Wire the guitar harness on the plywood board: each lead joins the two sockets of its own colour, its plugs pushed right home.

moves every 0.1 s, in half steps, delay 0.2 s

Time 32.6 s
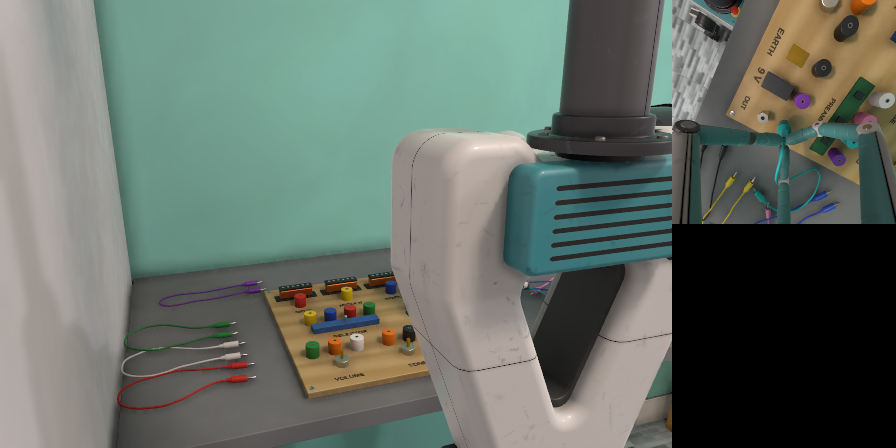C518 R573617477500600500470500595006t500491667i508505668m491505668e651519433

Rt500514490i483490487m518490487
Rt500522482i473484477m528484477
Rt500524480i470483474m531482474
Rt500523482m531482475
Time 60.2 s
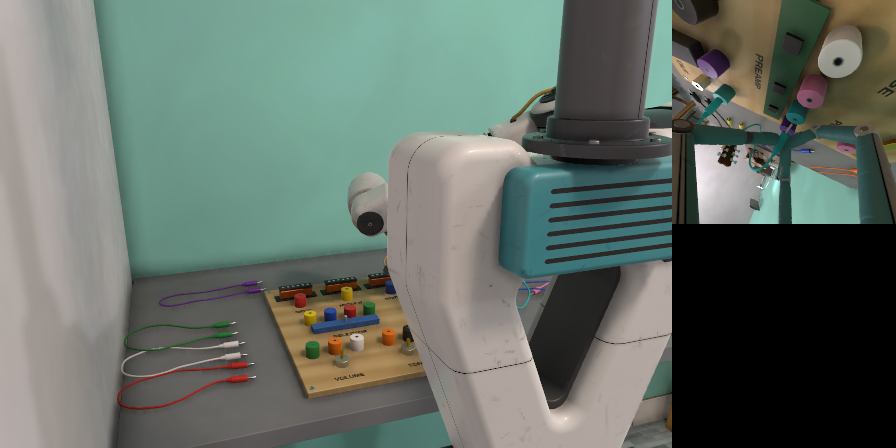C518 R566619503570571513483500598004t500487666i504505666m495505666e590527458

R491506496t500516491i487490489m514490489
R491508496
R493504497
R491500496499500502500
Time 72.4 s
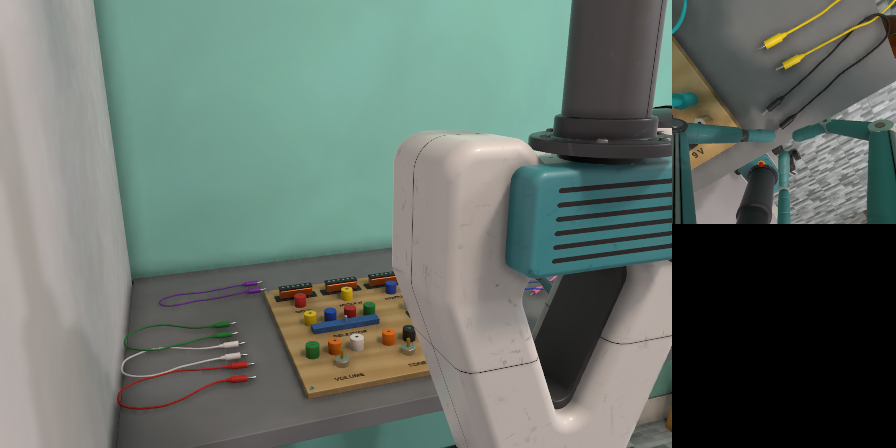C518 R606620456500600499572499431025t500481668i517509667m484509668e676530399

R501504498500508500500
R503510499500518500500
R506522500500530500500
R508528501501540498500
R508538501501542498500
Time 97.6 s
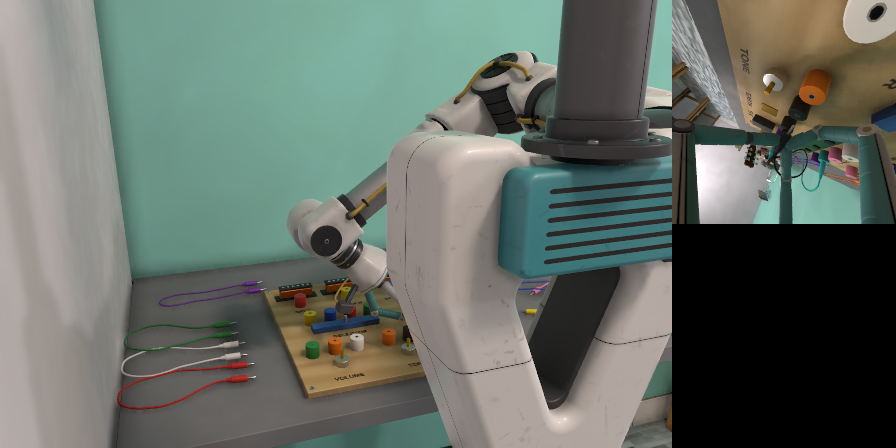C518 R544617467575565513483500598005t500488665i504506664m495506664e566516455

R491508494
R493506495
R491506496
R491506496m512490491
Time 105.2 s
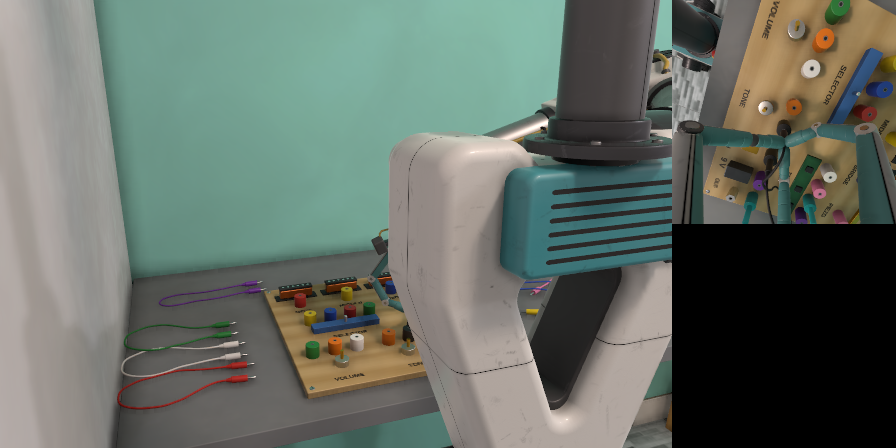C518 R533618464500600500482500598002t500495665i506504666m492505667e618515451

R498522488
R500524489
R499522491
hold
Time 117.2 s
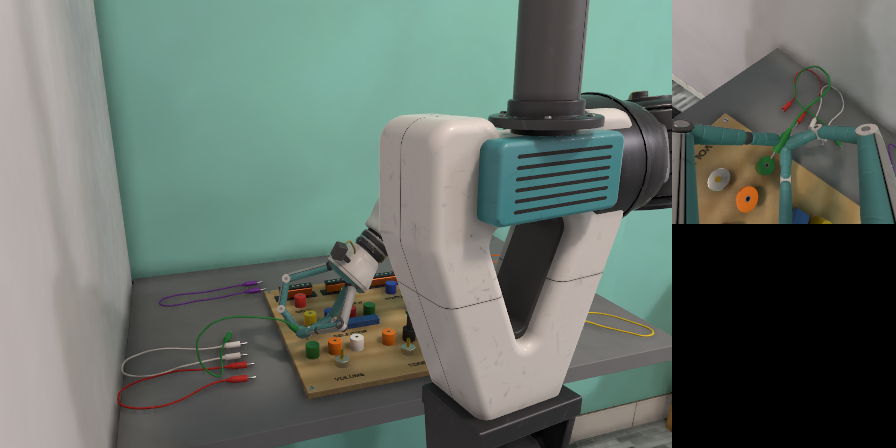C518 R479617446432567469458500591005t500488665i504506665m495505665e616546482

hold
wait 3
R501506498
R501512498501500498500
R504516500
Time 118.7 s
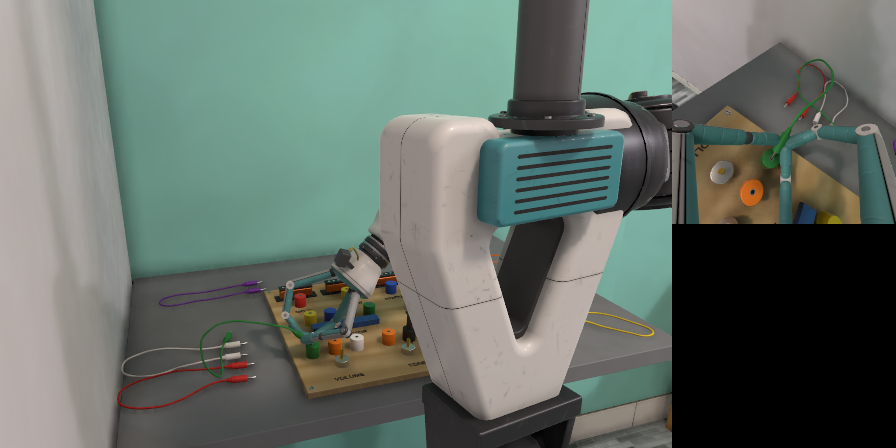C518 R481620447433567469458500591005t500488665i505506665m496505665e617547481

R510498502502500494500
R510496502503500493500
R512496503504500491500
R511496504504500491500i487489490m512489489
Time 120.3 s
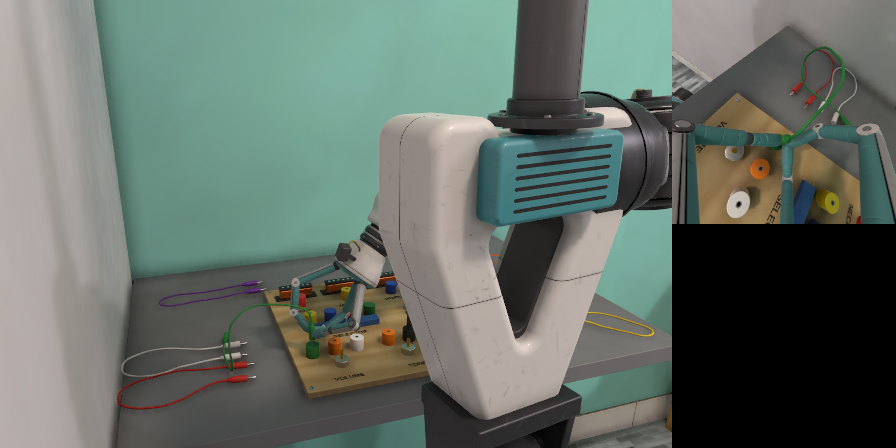C518 R486620450442576473457500590005t500490664i506507666m497507666e616541482

hold
R498504495
hold
hold
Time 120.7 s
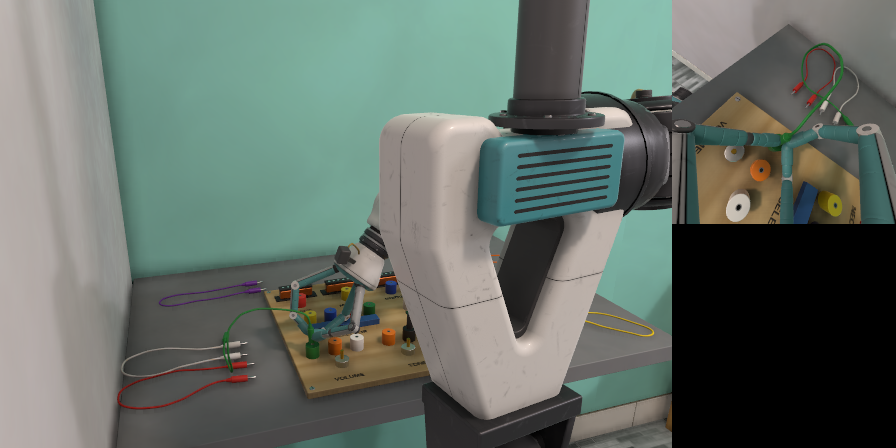C518 R486621449442576472457500590005t500489664i506506666m497507666e615542483

hold
R499498497
hold
hold
hold
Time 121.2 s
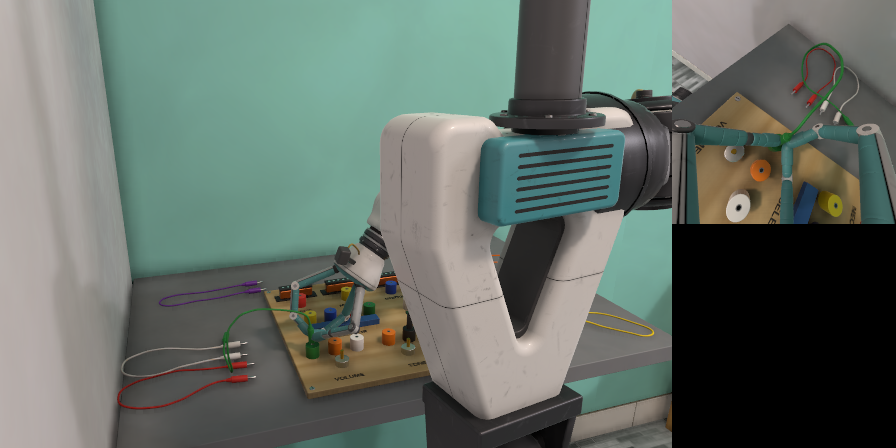C518 R486621449442576472457500590005t500489664i506507666m497507666e615542483

R498500495503500497500t500510495i488490490m510490490
R498502495504500495500t500504498i495496496m504496496
R499500493506500491500t500499500i500500501m500500501
R499500493506500485500i501500500m498500500
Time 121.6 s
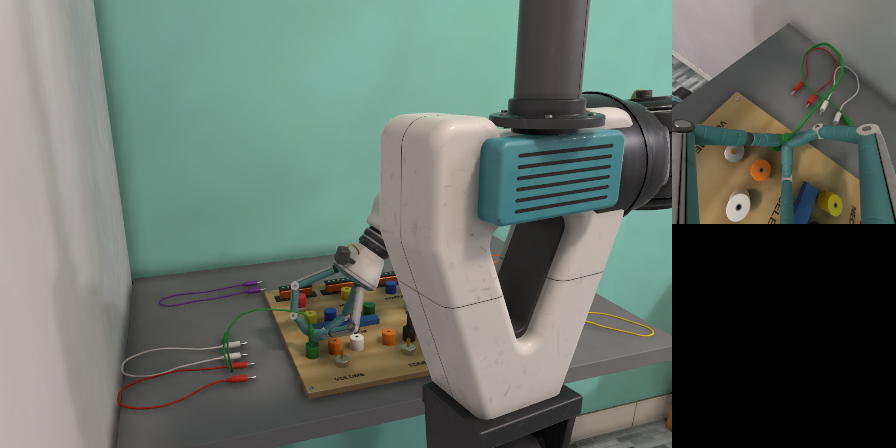C518 R486621450442577473457500590005t500489664i506507666m497507666e615542483

R499496493512500475500t500498500i502501500m498501500
R497492492516500465500t500498500i502501500m498501499
R497486492521500459500i501500500
R499484493522500457500
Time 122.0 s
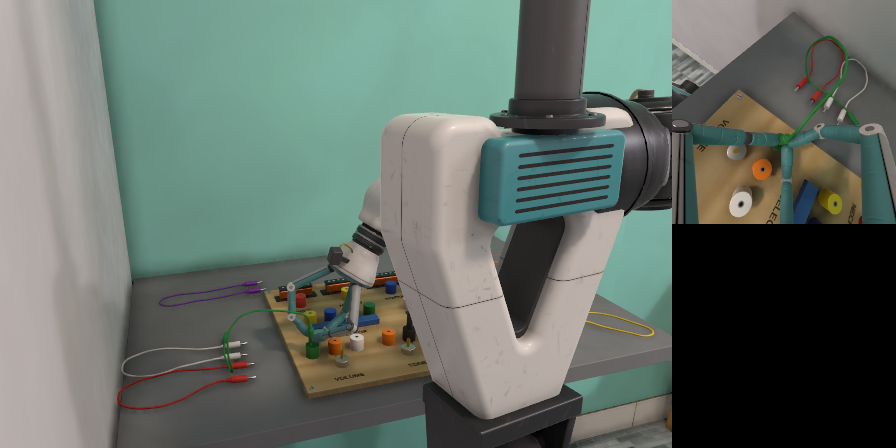C518 R487622449450584477457500590009t500487664i507508666m495508667e611541484

R500482496522500457500t500501500e394436518
R500482496522500457500t500502500m501499500e388434511
R499482497522500457500t500503500e388438505
R500482496521500459500e393444498
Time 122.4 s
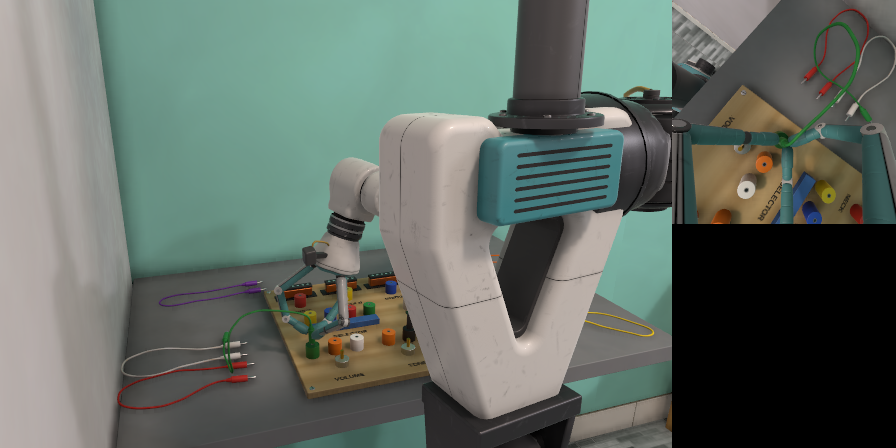C518 R488621449469594486457500590011t500486664i508508666m494509666e594532488

R501484498516502465500e411454492
R501486496513500473500
R501490498509500484500i501500500m499500500
R501496496504500491500t500498502i503500501m494501501
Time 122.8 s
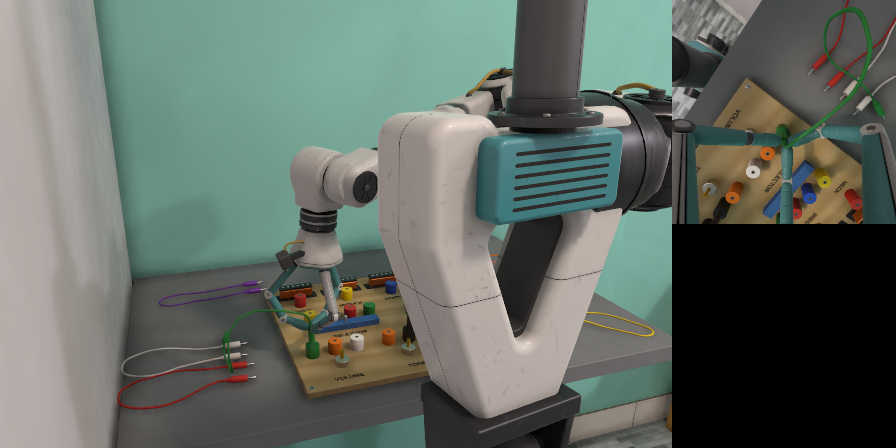C518 R489618450494600498458500591008t500489664i508508666m495508667e575522489

Ri504500501m494500501
R499498497t500497503
Rt500498501m498499500
hold
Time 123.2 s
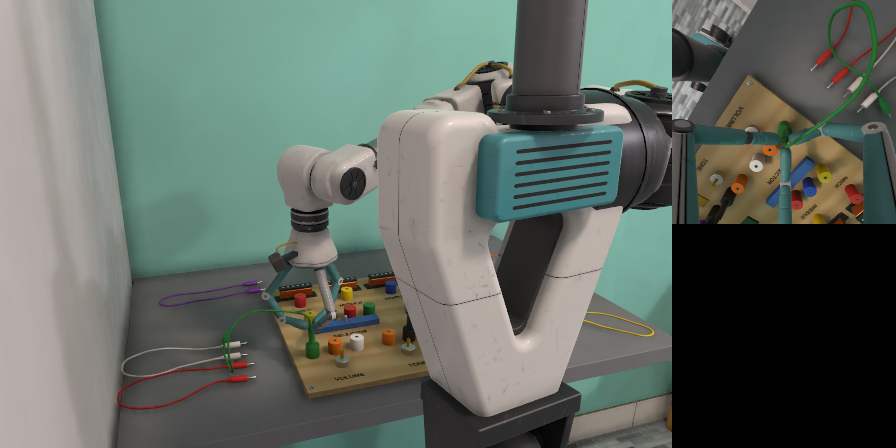C518 R490618450500600500458500591014t500487666i511508667m489508667e569520488

R499496497t500505500i496497500m504497500
R500494500t500504500m504497500
Rt500504500i496497500m504497500
Rt500505500i496497500m504497500
R499500497i496497500m504497500
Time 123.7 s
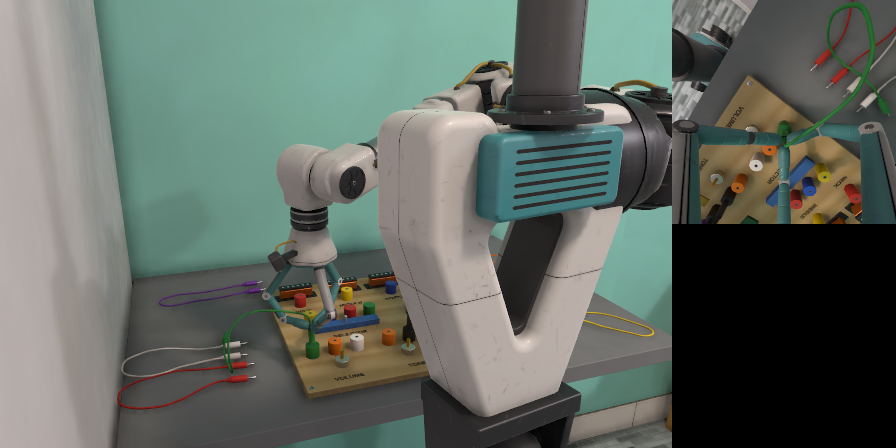C518 R490617450500600500458500591007t500490667i509505667m492505667e569519488

R499502497t500499500i501500500m504498500
R499504497t500501499i499499499m501500499
Rt500511493i487492491m511494492
Rt500520486i477486483m521488483
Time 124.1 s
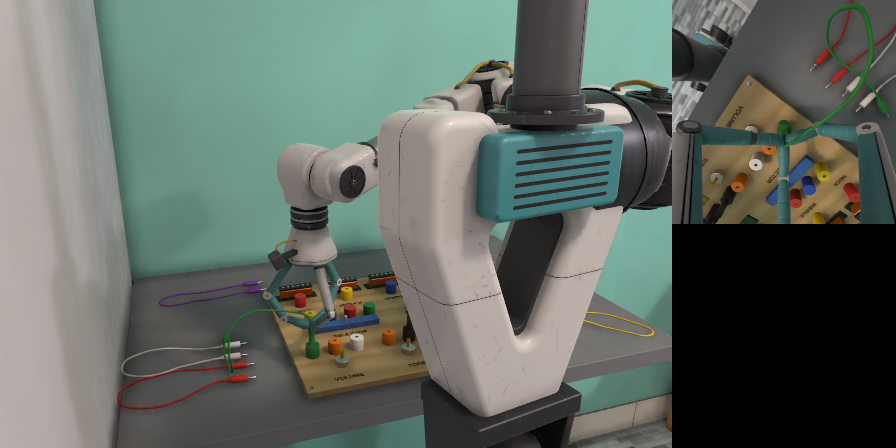C518 R490617450500600500458500591003t500491668i508505668m495503668e569519488

Rt500525480i470482474m528484475
Rt500524482i469482475
Rm528483476
hold
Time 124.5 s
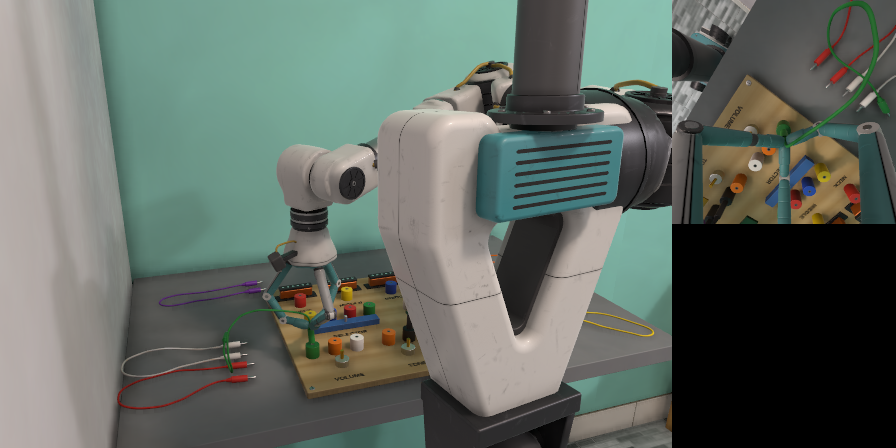C518 R490618450500600500458500591001t500494665i508506667m496503666e569520488

R504502495
R507506494
R509512495
R509516495
R506520496
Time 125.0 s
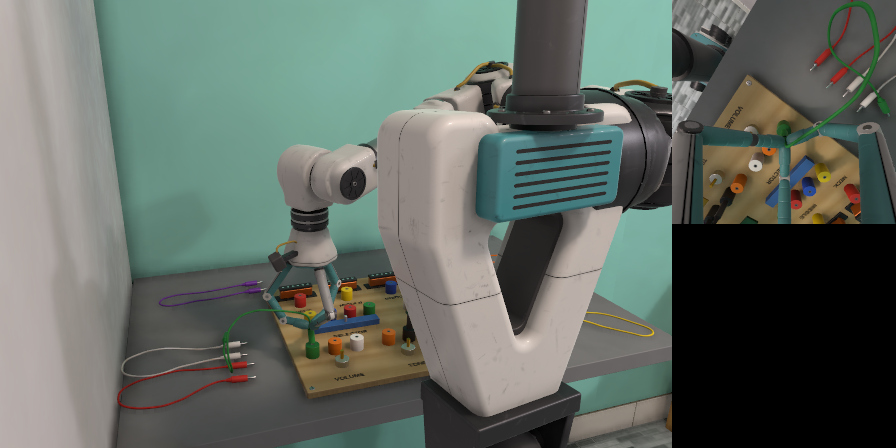C518 R490618450500600500458500591001t500495665i509506667m496504666e570520488

R506524496
R504524495
R504522495
R504522495
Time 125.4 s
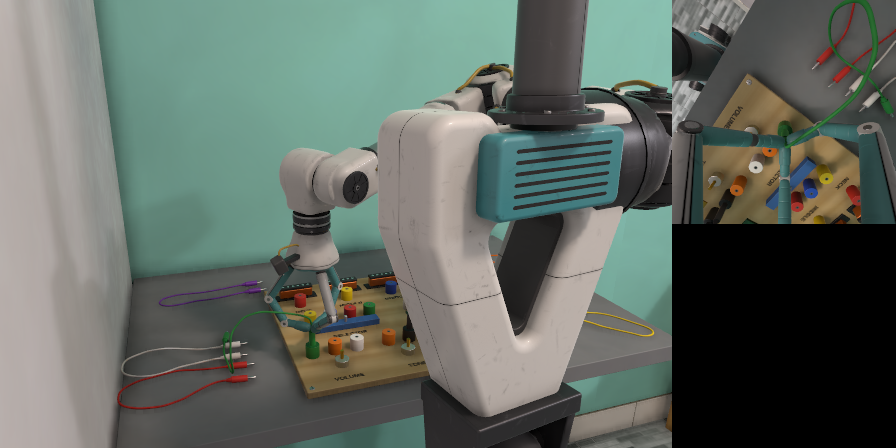C518 R490619450499600500458499591002t500495665i509506666m496504666e570521488

hold
hold
R504512495t500519486i472483480m524484481
R504504495t500507494i485490491m511492491
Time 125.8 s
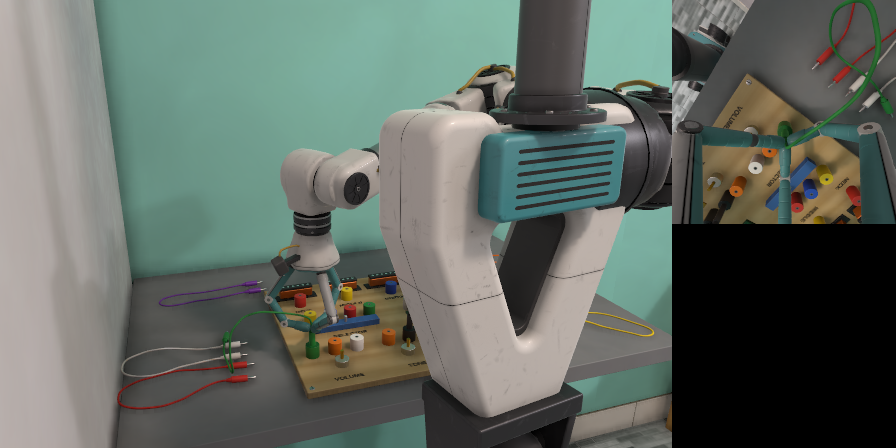C518 R490619450499600500458499591002t500495664i509506666m496504665e570521488

R504498495t500492501i501499499m495501500
R505492493t500487503i507503502m488506502
R505478493t500486504i509504502m486507503
R500458496t500492503i509504503m491505503
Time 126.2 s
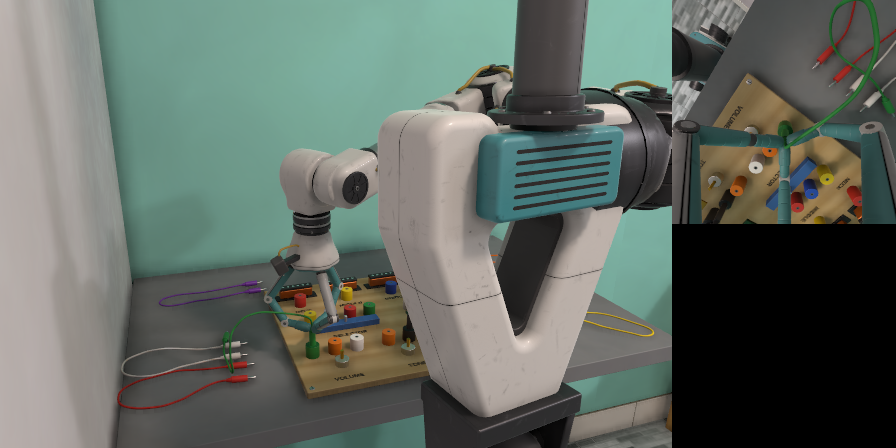C518 R491619450500600500458500591002t500493664i509506665m496503665e570521488

R492426503502502501500t500498501i503502501m498501501
R479402509502504501500t500501500i499500500
R448410522500510500500e480444490
R416436537500518500500e448462485
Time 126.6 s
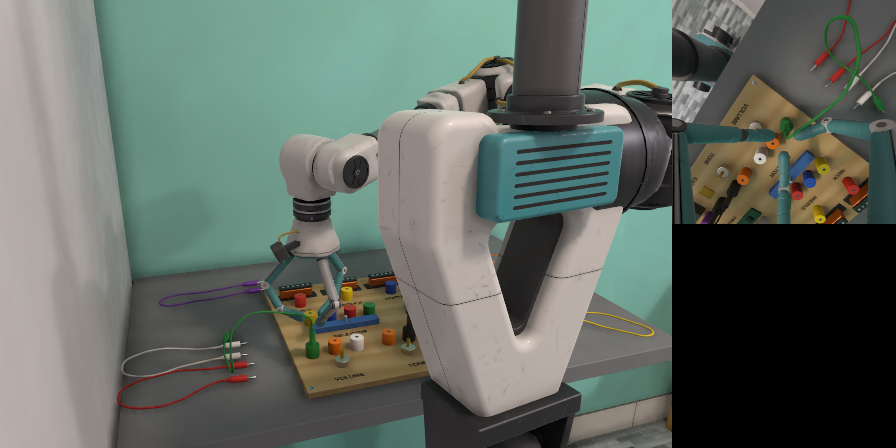C518 R491611450500600500458500591027t500480668i518510668m483510668e571518488

R391468551500524500500
R381490555500526500500
R380500557500526500500
R383512554500526500500
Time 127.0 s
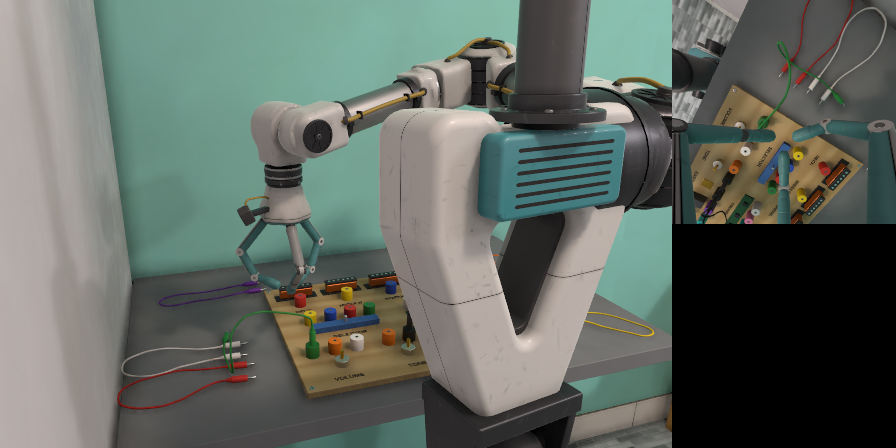C518 R477601457500600500468500595025t500481668i516509668m484509668e564511486

R388530552502524501500
R396550549502522501500
R425572537502516501500e431552474
R455584521e455550482
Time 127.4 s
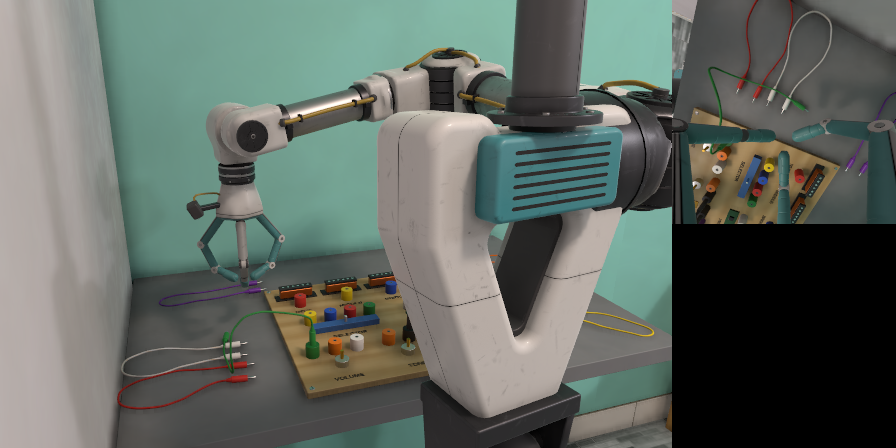C518 R457604467501600499482501598025t500481668i516509668m484509668e548514482

R482576508
R496556500
R501530498
hold
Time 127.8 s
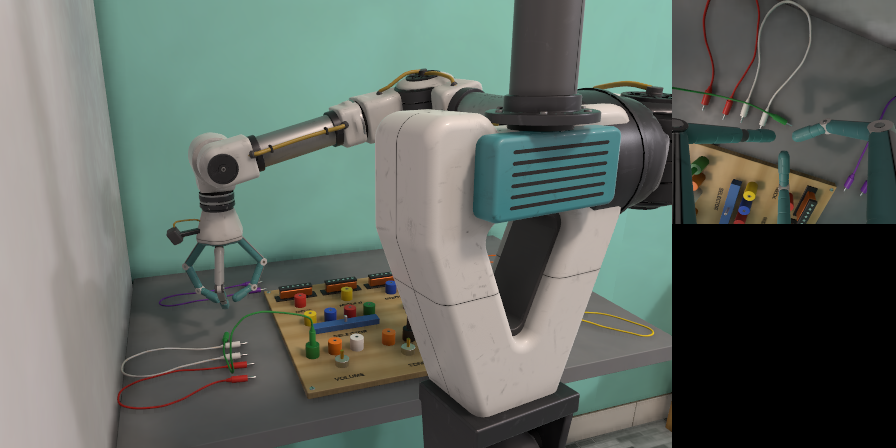C518 R450617471501600500488501599025t500481668i516509668m484509668e539523478

hold
R499498497
hold
hold
R499496497500492500500
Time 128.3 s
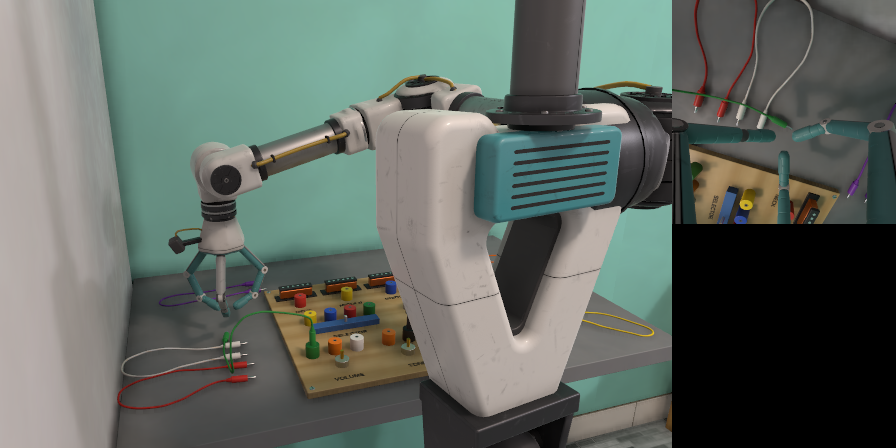C518 R450620471500600500487500599025t500481668i516509668m484509668e539525478

R499494497500480500500
R497490497500460500500
R497486497500442500500
R495482496500428500500e496496499
R495480496500422500500e494494498
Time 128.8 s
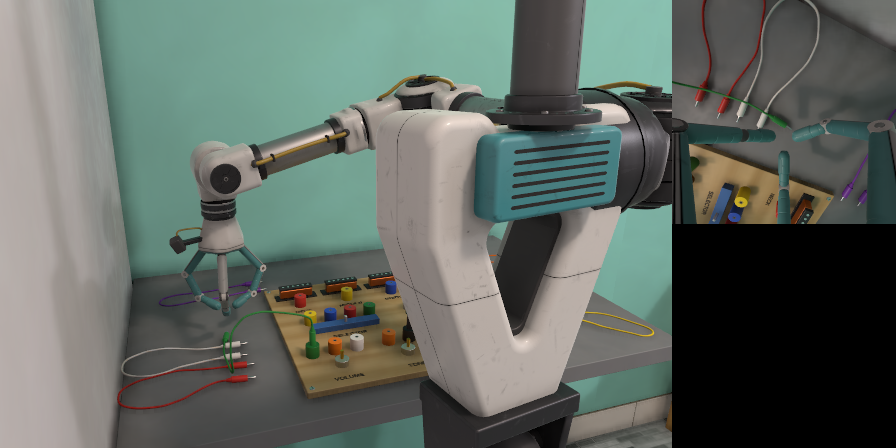C518 R450620471500600500481500598025t500481668i516509668m484509668e539525478

R495480496500420500500e494492498
R497480497500422500500e496496499
R497482497500422500500e496496499
R498482495500422500500e496496499
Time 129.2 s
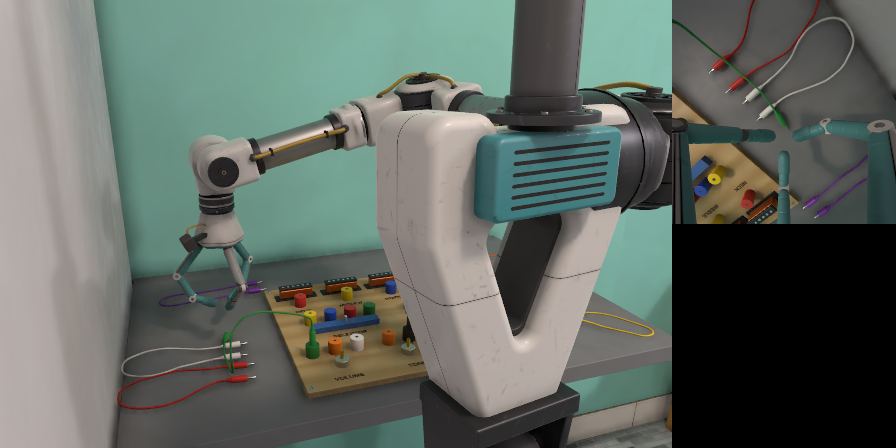C518 R449617471500600500443500582025t500481668i516509668m484509668e539524478

R496484494500420500500e494498498
R496486494500420500500e494498498
R495488496500420500500
R495494496500422500500
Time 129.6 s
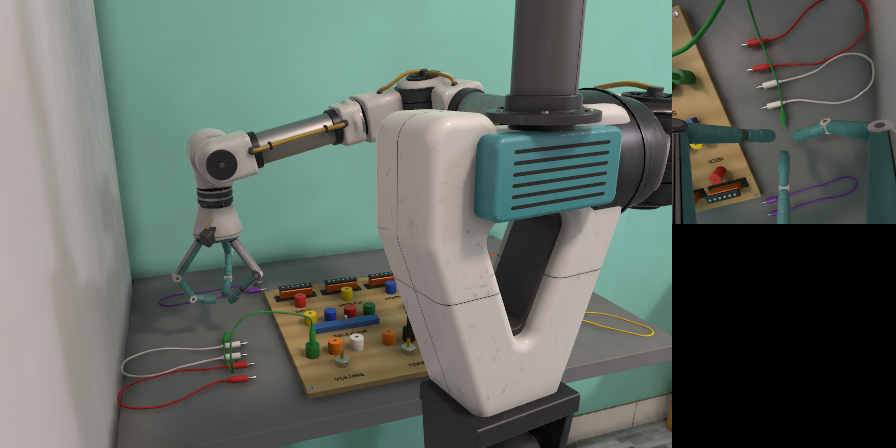C518 R448614471500600500410500543025t500481668i516509668m484509668e539523478

R497512497500432500500
R497530497500446500500
R499540497502466501500
R499538497502482501500
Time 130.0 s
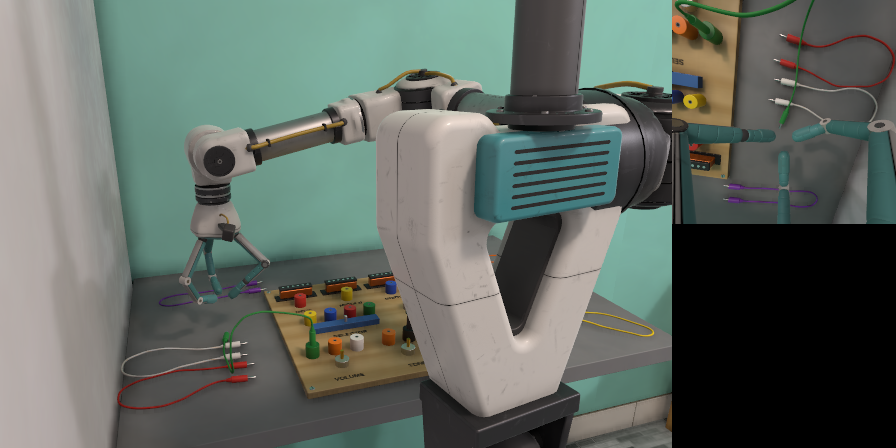C518 R448613470500600500400500504025t500481668i516509668m484509668e538523478

R500524496
R500512496
hold
hold
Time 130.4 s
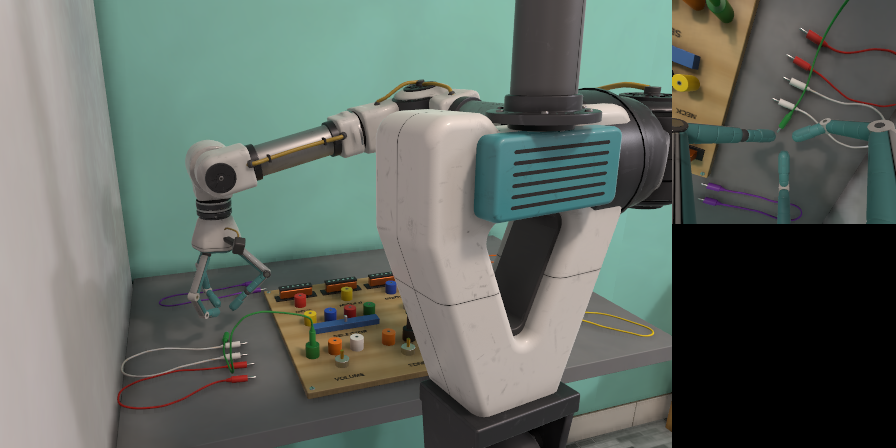C518 R448619470500600500401500484025t500481668i516509668m484509668e538527477

hold
R500510496500504500500
R499524491500510500500
R501542487501514498500e491520494
R502554486501514498500e492526493
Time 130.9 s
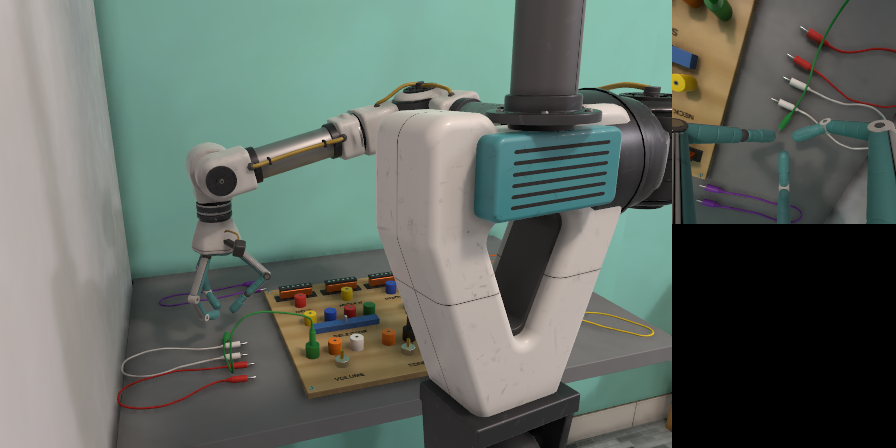C518 R448620470500600500401500485025t500481668i516509668m484509668e538528477

R501556487500510500500e490528494
R501550492
R500536496
R499524497
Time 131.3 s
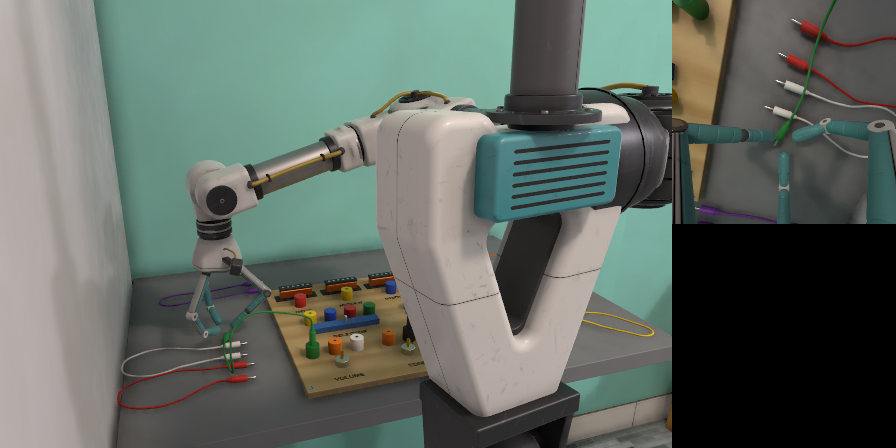C518 R448629468500600500400500492025t500481668i516509668m484509668e536531477

hold
hold
hold
Rt500505501i496497500m505497500
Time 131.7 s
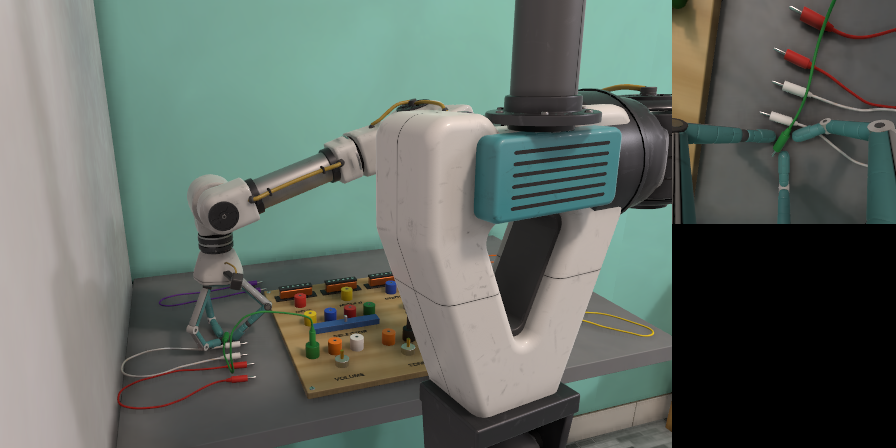C518 R448633468500600500400500493025t500481667i516509668m484509668e536534476

R501502498
Ri496497500m505497500
Rt500500501i495498500m500500499
Rt500502499i497499498m503498498
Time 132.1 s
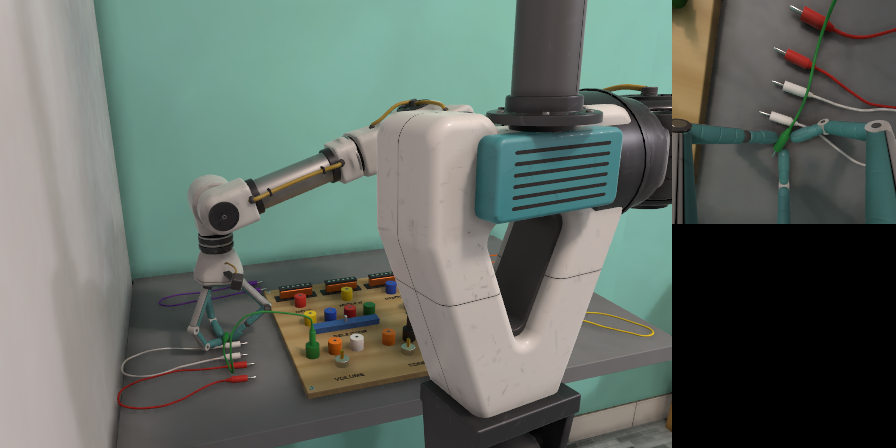C518 R448634468500600500400500493017t500485667i513507668m487508668e536534476

Rt500508495i491495494m510494493
Rt500514491i486491489m517490489
Rt500515490i485490489m516490489
Rt500516491i489490493m510490494
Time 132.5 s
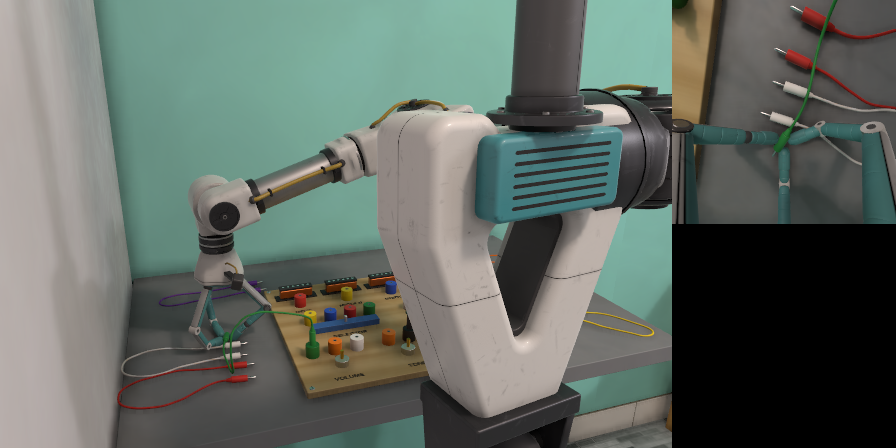C518 R448634468500600500400500493011t500487666i509506666m490507666e536534476

Rm509489495
R499498497
hold
hold
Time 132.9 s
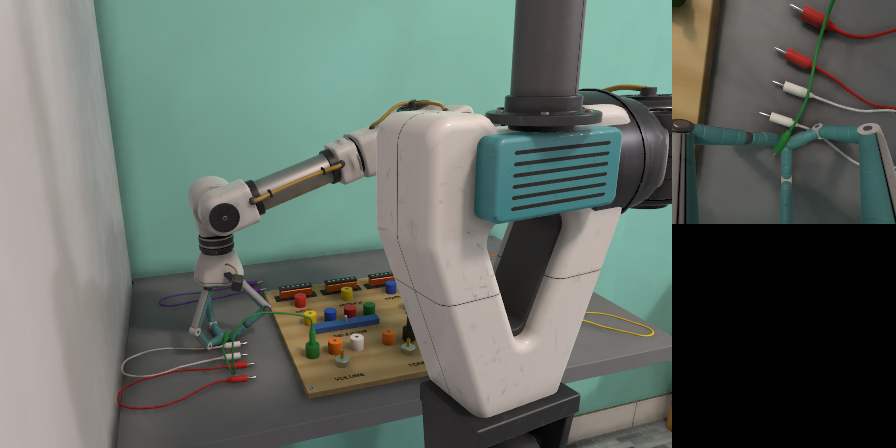C518 R448634468500600500400500493005t500488665i505506664m496506664e536535476

hold
Ri489489492m508488494
hold
hold
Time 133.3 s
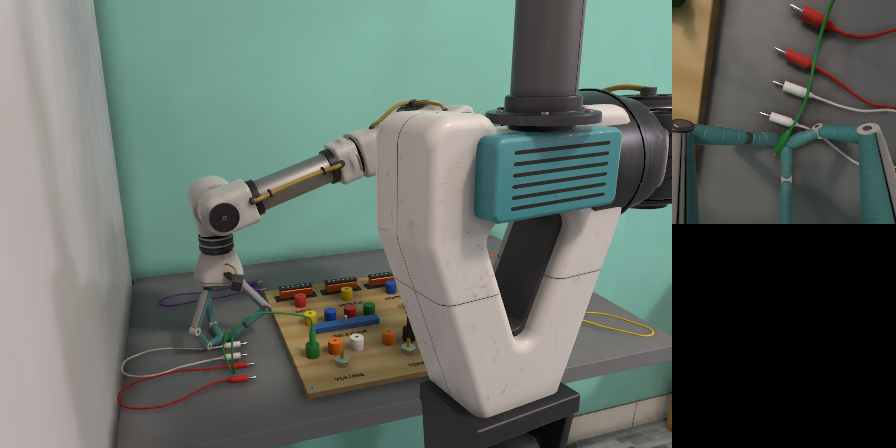C518 R448634468500600500400500493005t500488665i506506664m496506664e536535476

hold
Ri490489492m507487494
R501500498
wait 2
R501488498
R501474498
R501444498i490489492m506487494
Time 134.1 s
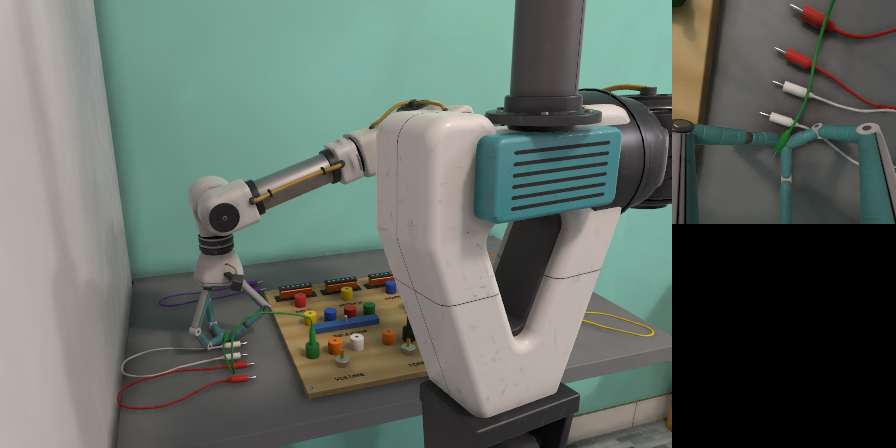C518 R448634468500600500400500493005t500488665i506505664m496506664e536535476

R501414498
R501382498e512434507
R507364499496504499500t500516490i491489493m505487495e514428508
R533370505487510499500e544432520
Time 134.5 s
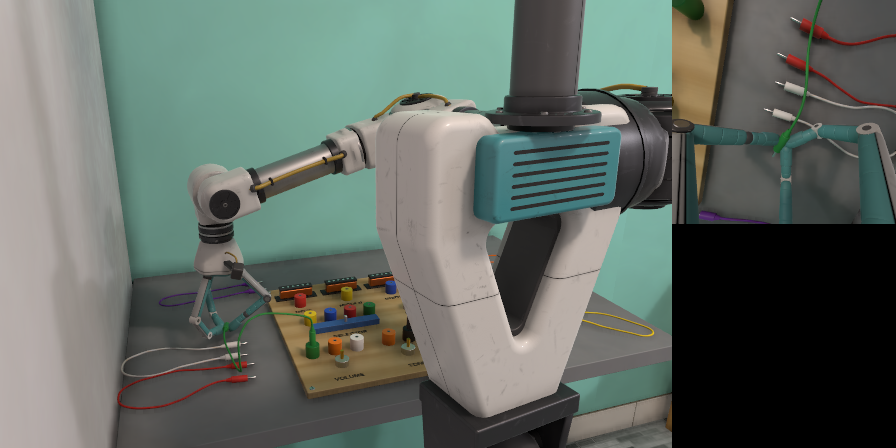C518 R448629468500600500400500493005t500488665i505505664m496505664e537531477

R563392510475520498500
R589420519466528499500
R603444522459532501500
R611464523458534502500m504486495
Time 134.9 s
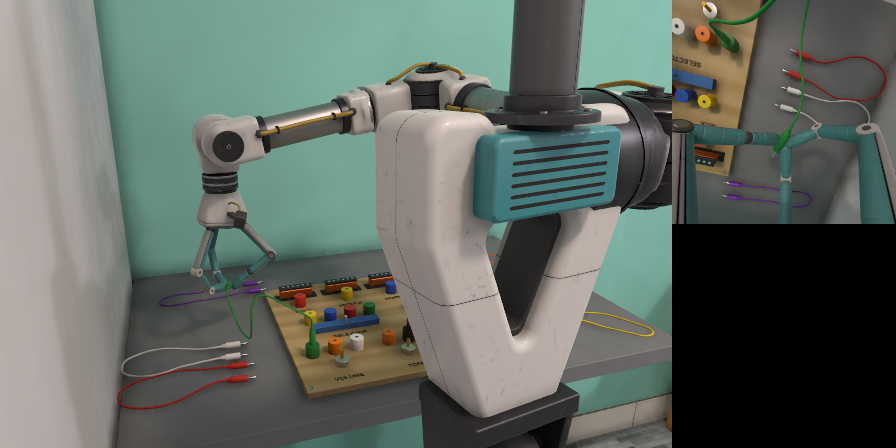C518 R453606469499600494400499498005t500488665i505505665m496505664e544519480

R613478524457534504500e640522533
R613486524457534506500
R611490523458534509500
R614496522457534511500
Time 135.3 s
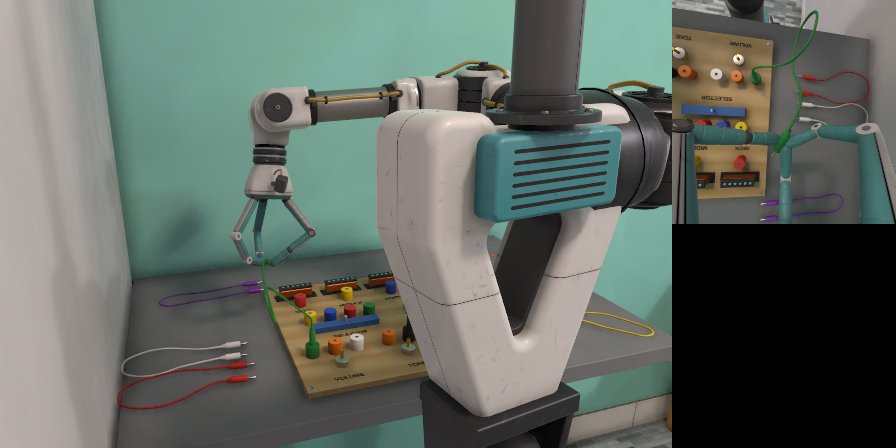C518 R471598471494596472402499517005t500487665i505505665m496505664e567521487

R613498524458536513500i492488493m503486496
R614504522459536516500e659544480
R611512523460534518500e650542470
R601536521465530518500
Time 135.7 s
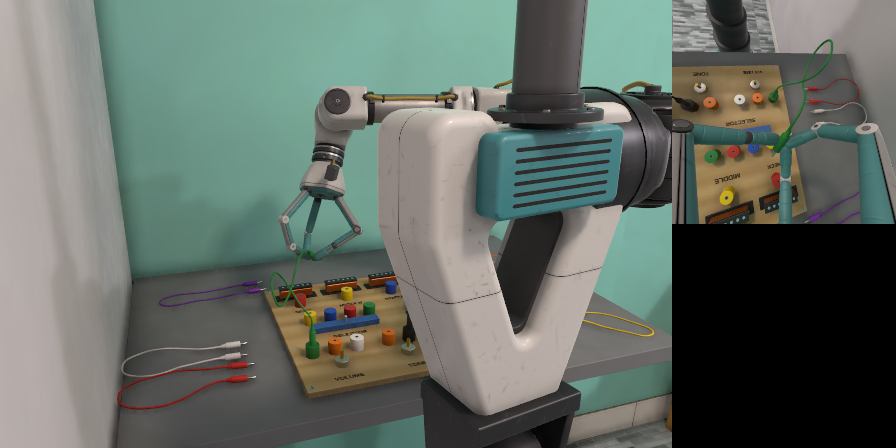C518 R487596474482587454406499535005t500487665i505505665m496505664e593527488

R585562519470526516500
R556588510481518510500
R526600504t500517489i493488493m502486496
R505586498
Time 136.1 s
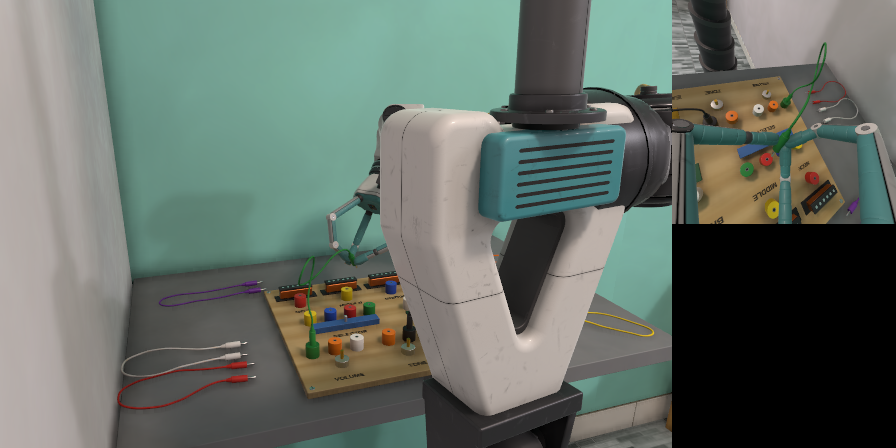C518 R506601477461570440416500554004t500487666i505504665m496505665e616535483

R497564497e489524500
R499534497
hold
hold
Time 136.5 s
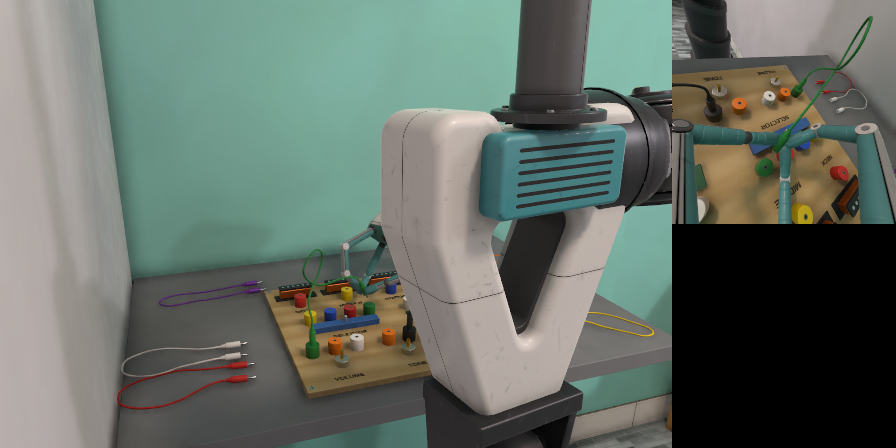C518 R509615478457567439418500558004t500487665i505504665m495504665e618542481

hold
Ri494487493m502487497
hold
hold
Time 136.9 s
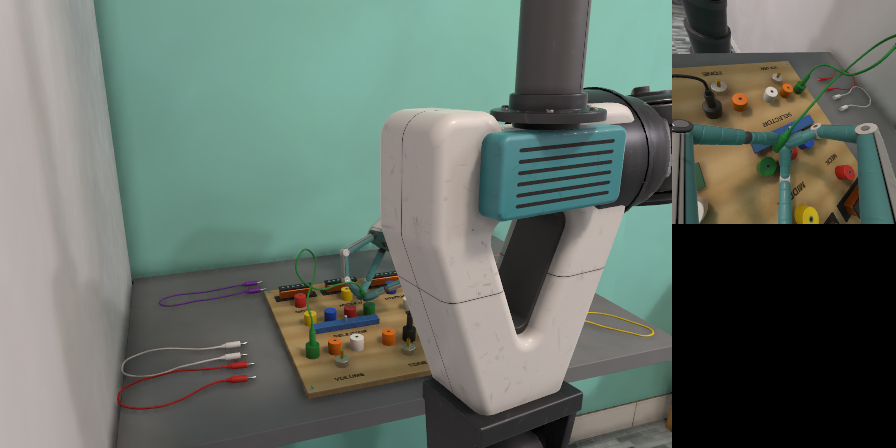C518 R509617478457567439418500558004t500487665i505504665m495504665e618542481

hold
R499496497
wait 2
R499500502505500498500e501508503
R499504508509500495500e501506503
R501508509509500495500e499504504
